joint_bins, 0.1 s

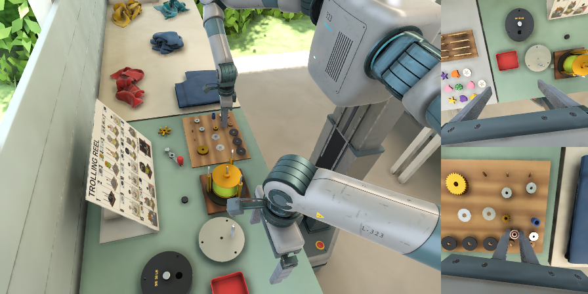R joints 74 49 -125 128 -131 63 100, 370 -253 20, 0 0 -100, -13 -99 0, 25. L joints 116 76 -125 124 89 -78 47, 452 431 266, 0 0 -100, 0 -100 0, 128. Torso joints 864. Base. Camera 626 639 874, -18 -65 -74, -97 23 3

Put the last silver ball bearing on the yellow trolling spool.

134 124 130 133 134 133 132 0 128 128 128 128 128 128 128 255 128 128 128 128
